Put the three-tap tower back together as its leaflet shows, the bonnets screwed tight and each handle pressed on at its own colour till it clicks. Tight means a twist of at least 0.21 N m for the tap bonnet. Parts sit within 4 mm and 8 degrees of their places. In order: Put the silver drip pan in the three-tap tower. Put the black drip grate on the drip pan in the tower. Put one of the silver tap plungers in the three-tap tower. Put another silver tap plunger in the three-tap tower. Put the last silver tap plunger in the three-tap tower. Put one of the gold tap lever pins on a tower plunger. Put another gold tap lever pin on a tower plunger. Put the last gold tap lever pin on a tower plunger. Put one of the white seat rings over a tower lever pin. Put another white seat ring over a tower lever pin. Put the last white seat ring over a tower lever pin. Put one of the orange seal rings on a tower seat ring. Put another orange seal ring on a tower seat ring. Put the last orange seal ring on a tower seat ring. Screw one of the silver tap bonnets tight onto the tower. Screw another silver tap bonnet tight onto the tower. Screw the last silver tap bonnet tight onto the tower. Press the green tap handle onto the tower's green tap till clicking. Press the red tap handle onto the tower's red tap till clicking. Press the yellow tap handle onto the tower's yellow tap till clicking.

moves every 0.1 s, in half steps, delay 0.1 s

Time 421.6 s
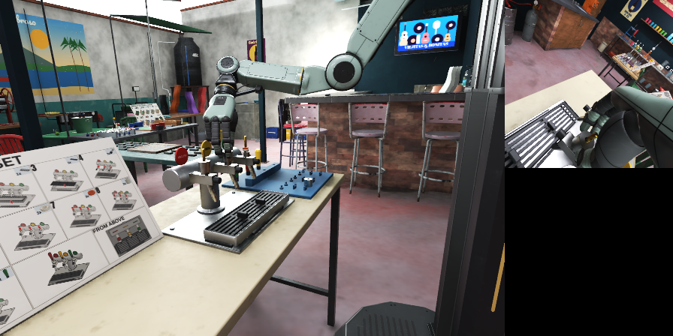C515 R480543460500600498477498403026t519531649i532577650m508576650r486552567e566492473

R529500509502488498500t500496500i500505500m500505499r500500501
R509498525i500507500m500506499r500498505
R483498530t500498501i499505500m500504499r500497508
R464500526500500500500t500501500m500499498r500497508
R455500514m500494498r500499506
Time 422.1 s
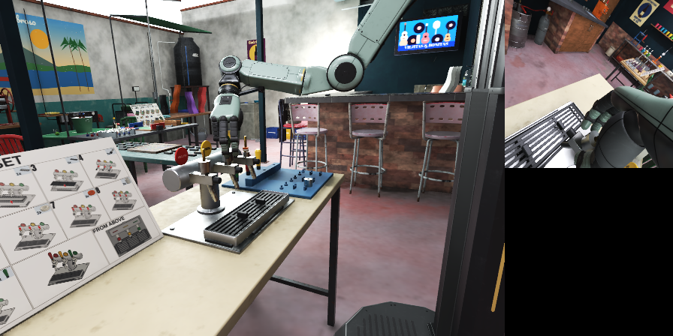C515 R484543463500600500485500401041t519527649i531583650m508591651r487550572e566492474

R452500505m500491498r500500504
R459500494i498492499m500494499
R472498481i498491498m500498500
R491498471
R507498465i501500500m500501501
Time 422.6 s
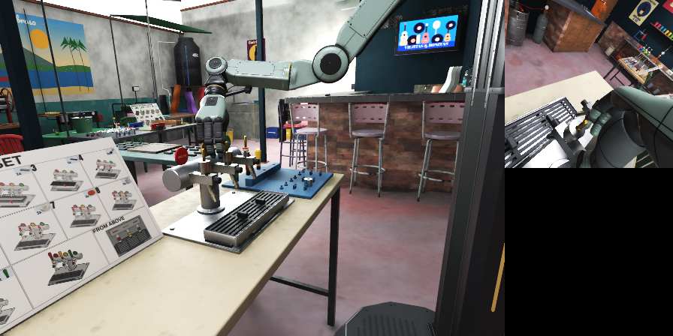C515 R473543462501600500485500401035t519529648i530583650m508583649r486549579e557486475

R525500469i501502501
R536500476
R543500490t503501500
R550502501t509505500
R545504510t512510500
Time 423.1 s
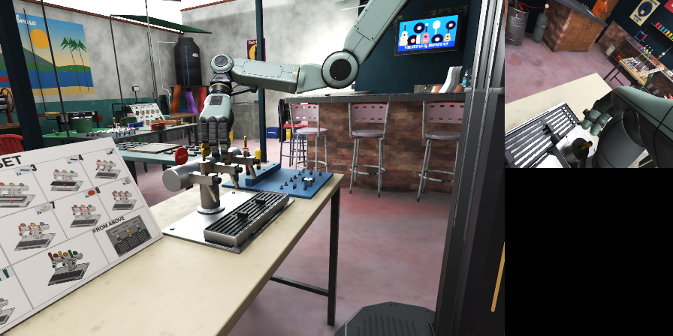C515 R478543456499600500485500401043t510522648i531584650m508584650r486549579e563491471

R530500519t509511500
R509500529t502503500
R489502535t498499500
R473502531t497498500
R462500524
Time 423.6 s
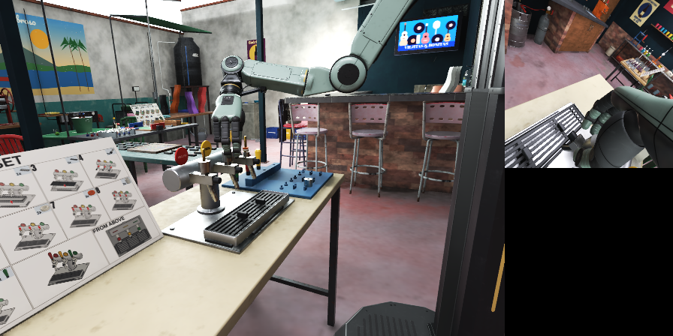C515 R485543462500600500485500401036t522530649i531584650m509586650r486549579e568493473

R455500516m499492498
R454500507m499490497
R459500494i498492499m499493498
R470500481i498490498m500499500
R491500469m500502501
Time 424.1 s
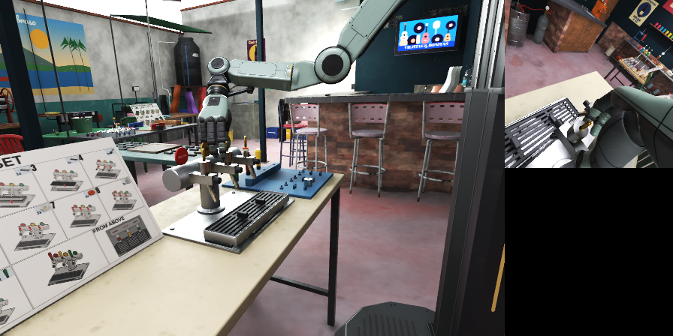C515 R475543463501600500485500401037t520529649i531587651m508582649r486549579e557486475

R508498463i499500500
R527498467i500502501
R538500478
R543502492
R548502501t509506500
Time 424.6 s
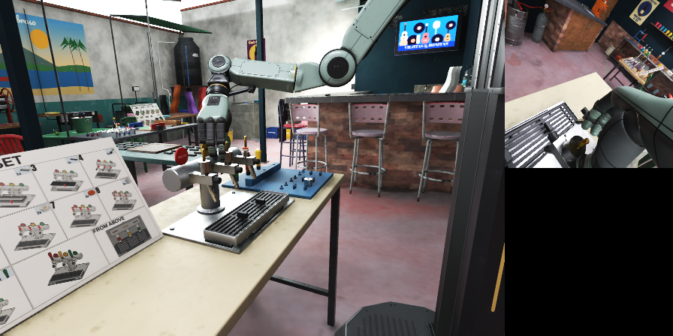C515 R477543456499600500485500401041t512523649i530583650m508584650r486549579e561490472

R545502510t511510500
R530500517t508511499
R509500527t501504500
R489504535t498499500
R473502533
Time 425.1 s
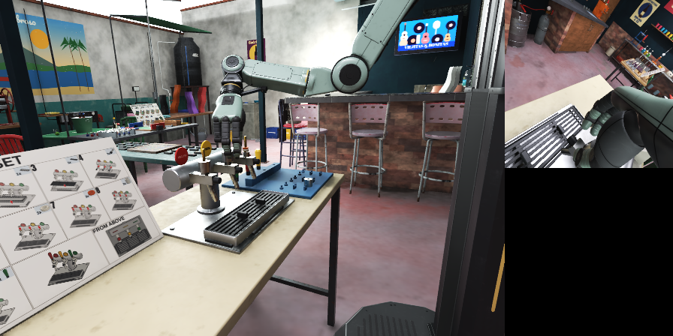C515 R486543460500600500485500401033t522531649i531583650m508584650r486549579e569494472

R462500526t498498500
R455500516m499492499
R454500505m499490498
R459500494i498492498m500493498
R470500483i498491498m500499500
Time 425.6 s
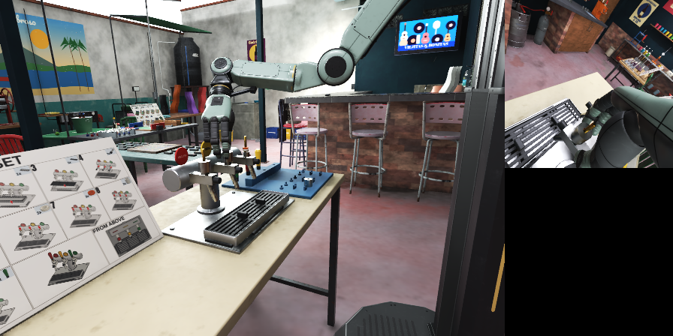C515 R477543463501600499485500401039t520529649i532590651m508583650r486549579e559487475

R491500471i499494499m500502501
R508498461i500500501
R527500467i501502501
R538500478m500501500
R543502492t503502500
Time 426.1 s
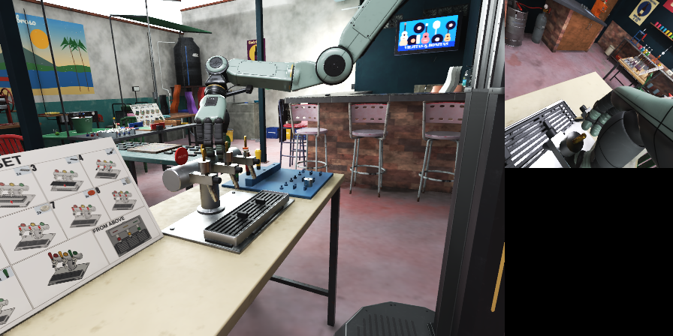C515 R475543457500600500485500401037t516527649i530583650m508584650r486549579e559488472

R548502499t509506500
R545502510t512510500
R532500519t509511499
R509500529t502503500
R489502533t498499500
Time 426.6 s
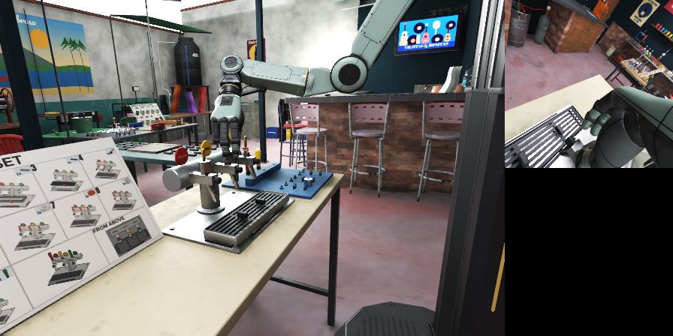C515 R485543458500600500485500401036t521529649i531583650m508584650r486549579e569494472

R473502531t497498500
R462500526
R455500516m500492498
R454500505i499498499m500489497
R459500492i497492498m500493498
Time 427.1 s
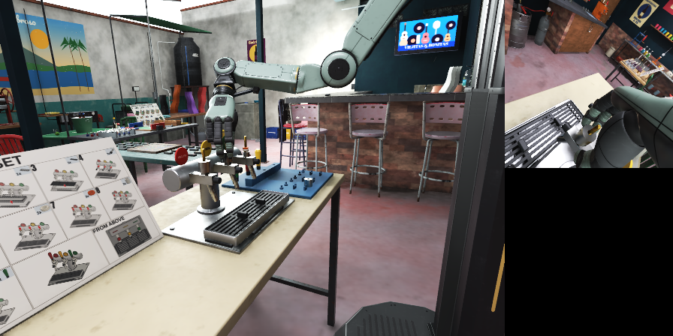C515 R479544464501600499485499401041t520529649i533590651m508588651r486549579e561489475

R470500483i498491498m500499500
R491500471m500502501
R508498463i500500501
R527500467i500502501
R538500476m500501500
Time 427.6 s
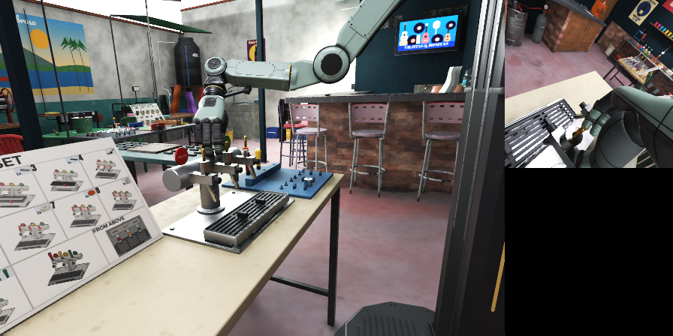C515 R474544458500600500484500401035t520529649i530582649m508583650r486549579e558487473

R543502490
R548502501t509506500
R545502510t511511500
R530500517t508511499
R509500529t501503500
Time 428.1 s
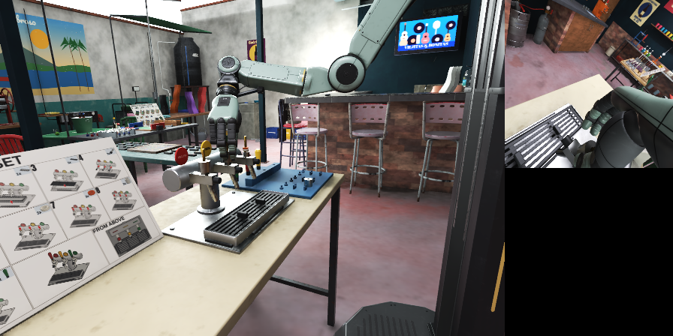C515 R484544457500600500485500401038t520527649i530584650m508584650r486549579e568493471

R493502535t498499500
R490502523
R495500511t498498500
Rm499494499
Rm499493499
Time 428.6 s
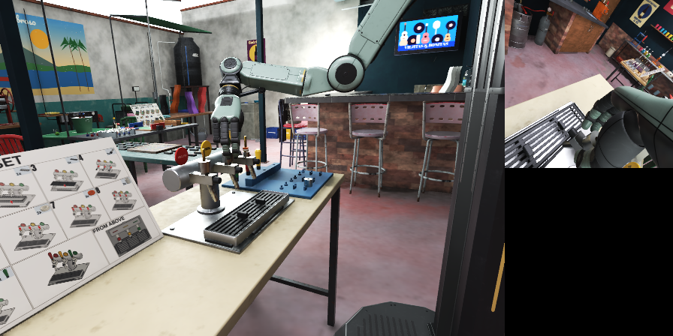C515 R485544462500600499485499401038t520529649i530584650m509589651r486549579e567493473

R495502507m499492498
R481502514m499492498
R464500520m499490498
R453502517m499488497
R452502507m499486496
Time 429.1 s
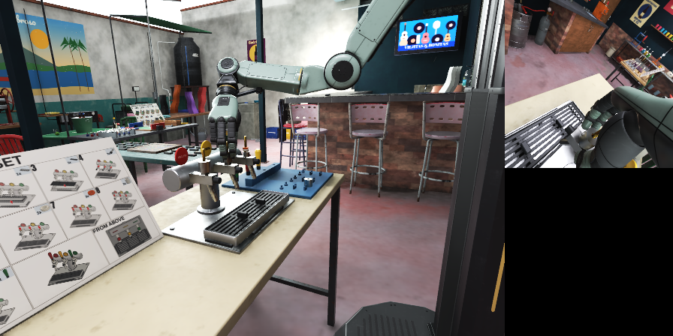C515 R482544463500600499486499401041t519528649i531586650m509591651r486549579e564491475

R461500494i499492499m499491497
R472498481i499491498m500502501
R491498469i500494499m501506502
R508498463i500499500
R527500469i500502501
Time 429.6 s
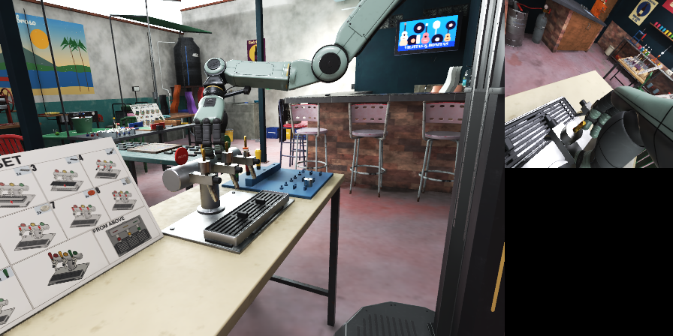C515 R473544460501600500485500401034t519528649i531582649m508581649r486549579e556486474

R536500478
R543502492t503502500
R550502501t509506500
R545502510t512510500
R530500517t508511499
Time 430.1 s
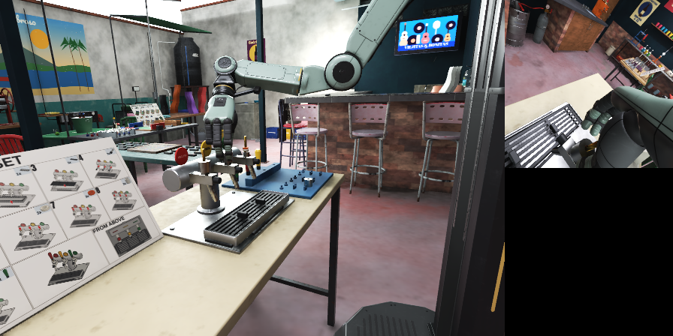C515 R482544457500600500485500401043t515521649i531584650m508583650r486549579e566492471

R509500529t501503500
R489504535t498499500
R473502531t497498500
R462500526
R455500516t499499500
